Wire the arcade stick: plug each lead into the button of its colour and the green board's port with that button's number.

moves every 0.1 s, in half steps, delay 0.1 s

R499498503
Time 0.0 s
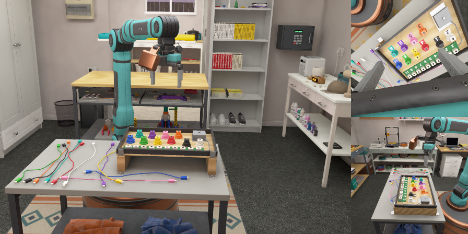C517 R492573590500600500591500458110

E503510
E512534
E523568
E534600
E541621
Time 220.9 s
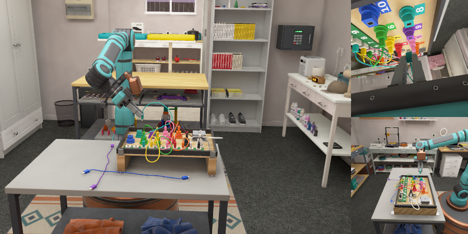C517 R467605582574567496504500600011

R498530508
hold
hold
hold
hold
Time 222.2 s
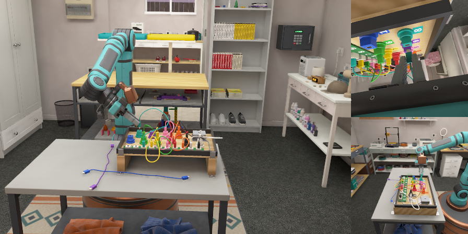C517 R464613584577563500500500600011

R500520502
R502520502500500502500
R504522502
R504524502500500504500
R504520502
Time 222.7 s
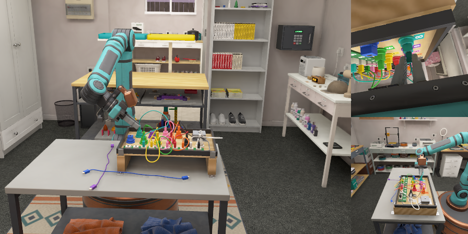C517 R464617584577563500500500600011

hold
R502508502
R500498502502500502500
R500496502
hold
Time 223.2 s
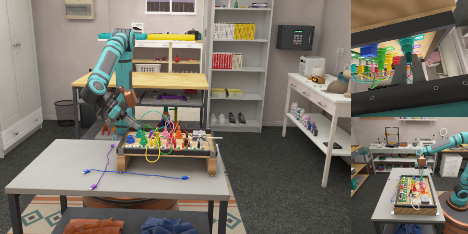C517 R464617585578563500500500600011

hold
hold
R500496502498500500510
hold
hold
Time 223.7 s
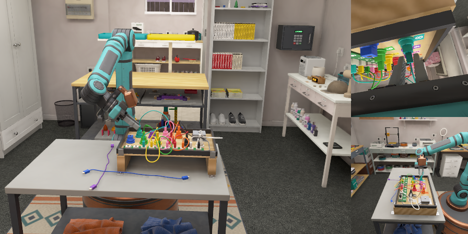C517 R464617584577564500500500600021

hold
R496486502
R490468502
R482448502500504506500
R476432504500514514500
R470426506502526526500
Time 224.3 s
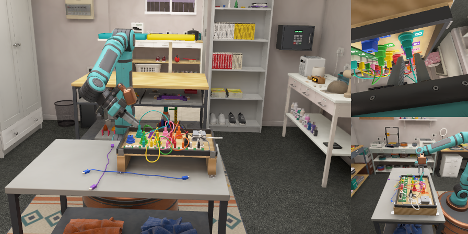C517 R463613584577564499500500600021

R464424507505540538500
R459436510509552548500
R451456514512558551500
R446478516516560552500
R445498517521560552500
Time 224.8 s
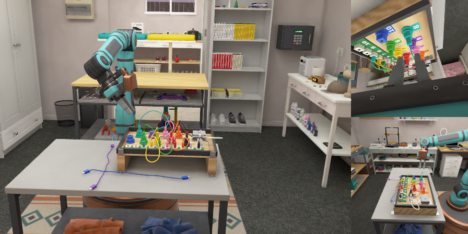C517 R456600586557581485526499597021

R446514515525560551500
R449524514530562550500
R452528513533562546500
R456530510538562545500
R458534511540560540500
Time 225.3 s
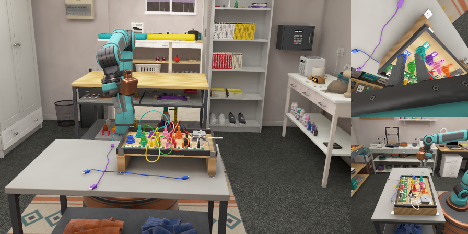C517 R445603588519597486563499578021

R460536511545560538500
R461540511548560534500
R466542509550560530500
R466548510553560525500
R471554508553560520500
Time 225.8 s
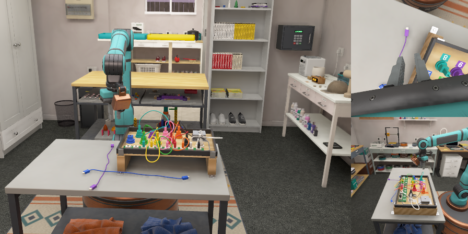C517 R437610590494599513589499545021

R475558507554558515500
R481560507551554512500
R485560505548548506500
R489556505540542504500
R494550504528530500500
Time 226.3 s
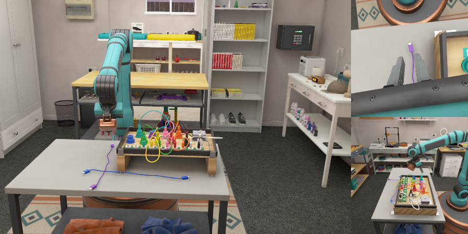C517 R433622591496587549600500508021

R496540504518520500500
R498526504
hold
hold
hold
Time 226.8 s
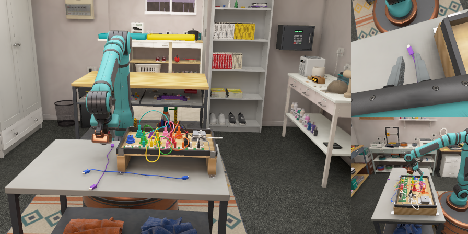C517 R432630591504580560600500493021

hold
R499508512500498500503
R502518524
R503532538500496500500
R503540544
R502548538
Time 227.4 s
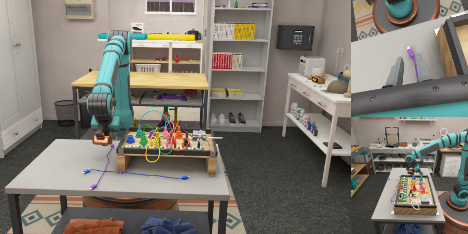C517 R432633594503580560600501494024

R501550524
R501542512
R500530506
R500516502
hold
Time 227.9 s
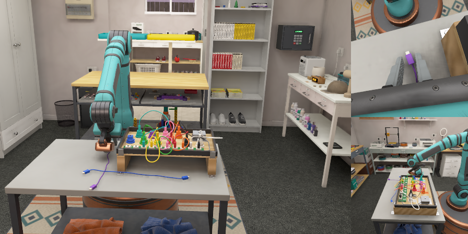C517 R433642599502580560600501495024

hold
hold
R498498504500498500476
hold
hold
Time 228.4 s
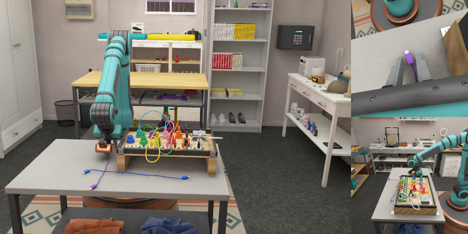C517 R433643598502580560600501495024

hold
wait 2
R496478500
R494458500498500500500
R490430498496498500500
R486408497494496500500
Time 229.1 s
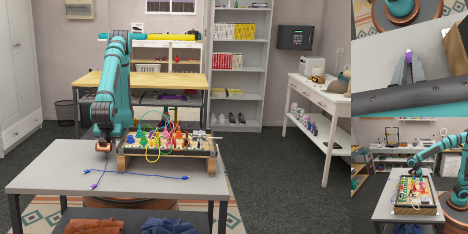C517 R432641598502580560600501496012

R482384493490492500500
R480364487484488499500
R479354478478482499500
R482350472474476498500
R483350464468472497500
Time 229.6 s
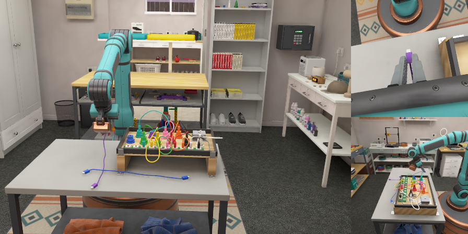C517 R429619596499585553600500502012

R484352459462468496500
R484356452458464494500
R485360448455460492500
R484366442455458488500
R484372437454456485500
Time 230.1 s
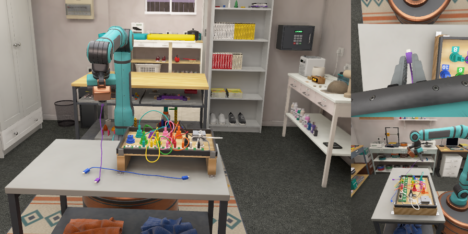C517 R426590587493595530597500524012

R485380431454452480500
R485386424453448478500
R486394419452446474500
R486400415454444471500
R487408409459442467500
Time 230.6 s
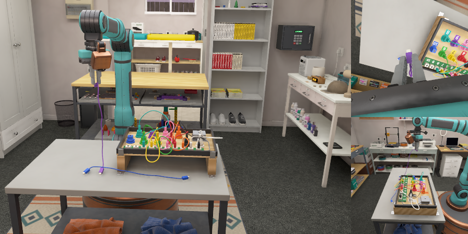C517 R423567573502600498584500554012

R487416408462442464500
R489430413468448466500
R492444425474456470500
R495460444482466478500
R497474462488476484500
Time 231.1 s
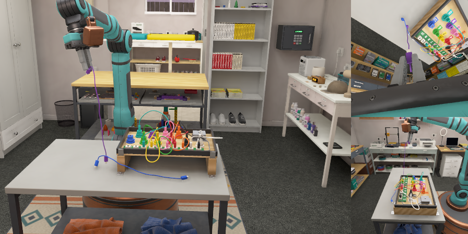C517 R421551556528594480559500581012

R500484481
hold
hold
R501496502
hold
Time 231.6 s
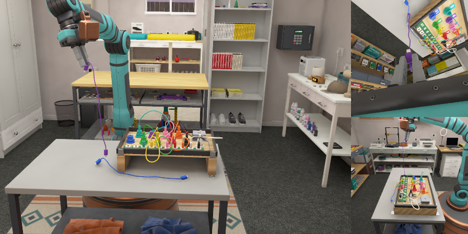C517 R421548551536591479550500587012

hold
hold
hold
R501498502
hold
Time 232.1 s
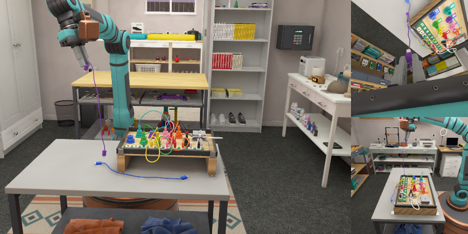C517 R421548551536591479550500587012

hold
hold
hold
hold
hold
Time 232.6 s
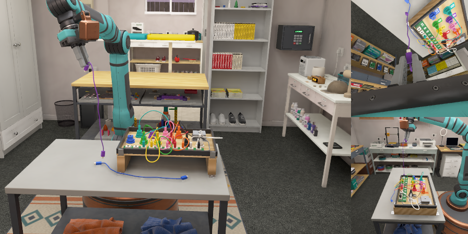C517 R421548550536591479550500587012

hold
hold
hold
hold
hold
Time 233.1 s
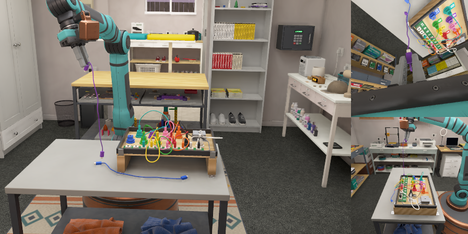C517 R421548550536591479550500587012

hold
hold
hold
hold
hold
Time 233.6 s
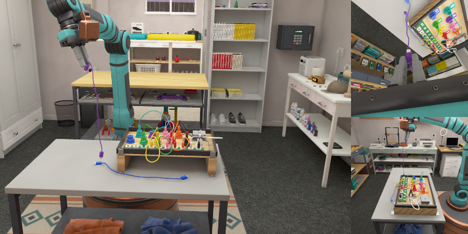C517 R421548550536591479550500587012

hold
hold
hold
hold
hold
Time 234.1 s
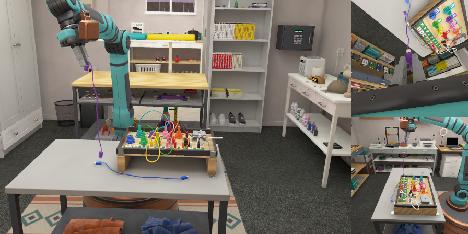C517 R421548550536591479550500587011

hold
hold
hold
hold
R499506487
R495512468499498498500
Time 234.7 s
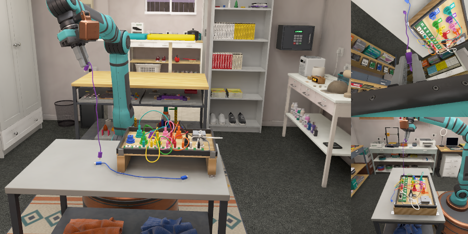C517 R421548550536591479550500587011

R493512440498496497500
R492510417497494495500
R505518407495490491500
R520532409494488490500
R540550431493488488500
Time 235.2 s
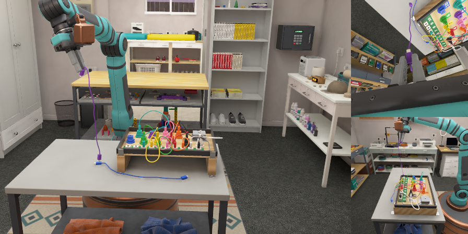C517 R420551537540589479547500588012

R550560456494488488500
R556564477494488487500
R557560489494488487500
R558556491494488487500
R558552492494488487500
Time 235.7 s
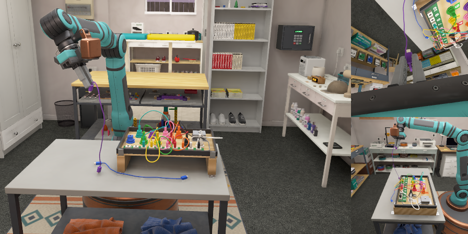C517 R430563529549585479539500592011

R558550493495488487500
R561546491495488487500
R565546491495486487500
R568544488495486487500
R576546487495484485500
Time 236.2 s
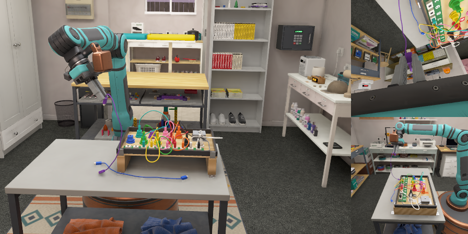C517 R442574526558580481531500595011

R584548486495484485500
R594554494495482483500
R598562511497480480500
R586568549497480478500
R565572586497478476500
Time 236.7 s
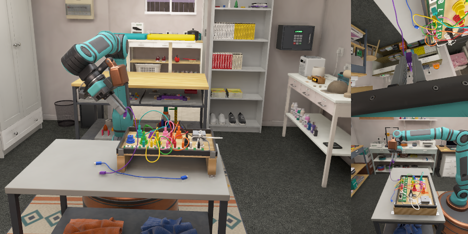C517 R460585525568572487519500598011

R538586607496480476500
R518604606497480478500
R505614578498484484500
R501608550501488488500
R500584526502492494500
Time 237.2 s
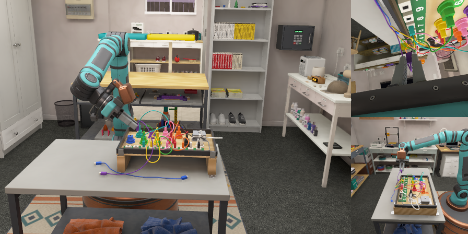C517 R467604542579561494506501600011

R499558514
R498532508
hold
hold
hold
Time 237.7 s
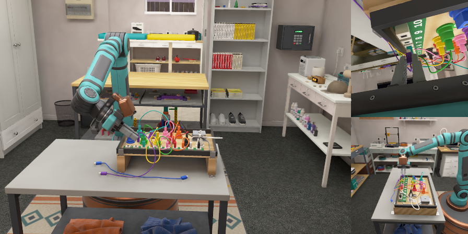C517 R467614544580560497504500600011

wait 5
R498496502
hold
hold
R490496504498498500500
R482498507
R482504507
R488510504500498500500
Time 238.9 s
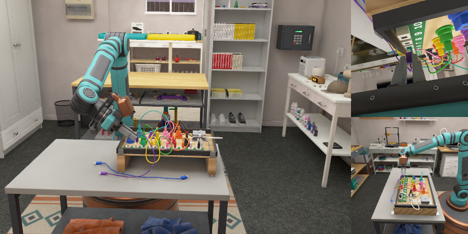C517 R465614545580560497503500600011

R494514502
R498516502
R500518502
R500520504
R502522502500500502500
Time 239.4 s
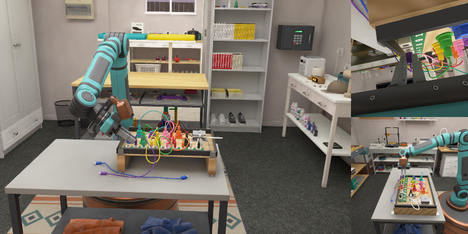C517 R464617545580560498502500600011

R504522502
R504520502500500504500
hold
R500504500
R498494500502500502500
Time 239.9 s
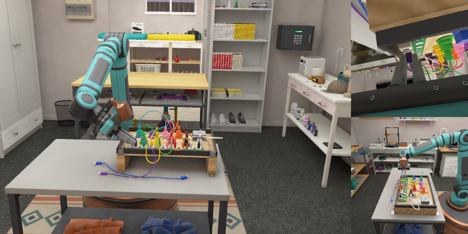C517 R464619545580559498502501600011

R498492500
R498492502500500500500
hold
hold
hold
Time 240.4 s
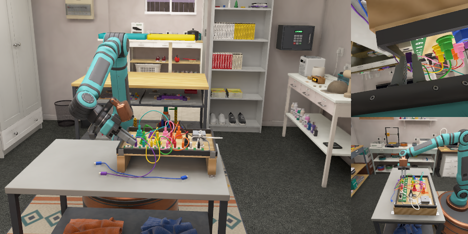C517 R464619545580560498502500600011

R498492502500500498510
hold
hold
hold
R496488502
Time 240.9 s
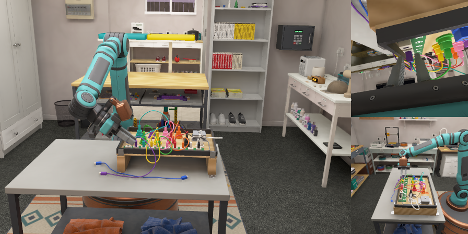C517 R464618545580560498502500600021

R492468502
R482444500498502506500
R474424499498504516500
R466414489501506534500
R459414475504510552500
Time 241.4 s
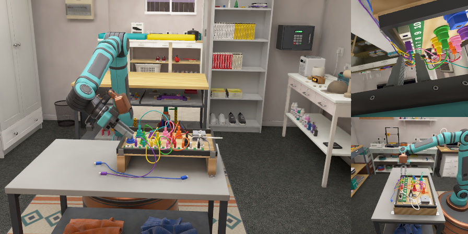C517 R461610545577563497503500600021

R452436458505512566500
R447468447506514574500
R444504442507516578500
R445530442509516580500
R446548449509516582500
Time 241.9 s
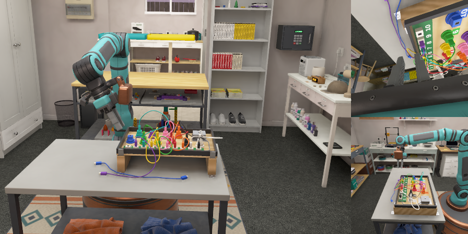C517 R452602536542591496512499599021

R450560454511516581500
R454570463512514579500
R462578470513514573500
R472580481513512563500
R481578490512510553500
